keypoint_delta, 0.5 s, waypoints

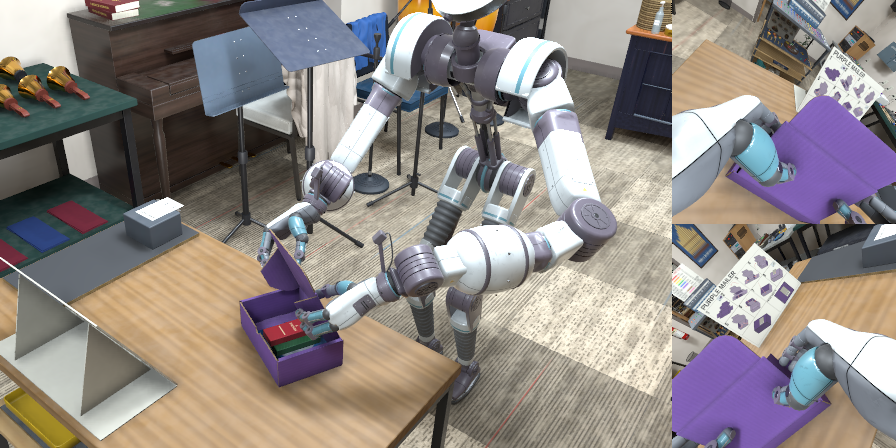R -102 887 1265, 4 47 -88, -94 32 12, 40, tips 21 28 153, 30 89 155, 6 88 154. L -30 886 1117, -64 48 60, 51 -32 80, 41, tips 21 -27 153, 30 -88 155, 5 -89 155. Base. Camera 1841, 1 52 85, 100 -2 0

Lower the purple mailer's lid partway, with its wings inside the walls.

R479516491489490495502498499t500500500i500497499m500500500 L502518483461490471489499472t501498500i500501499m500500500 B500500500
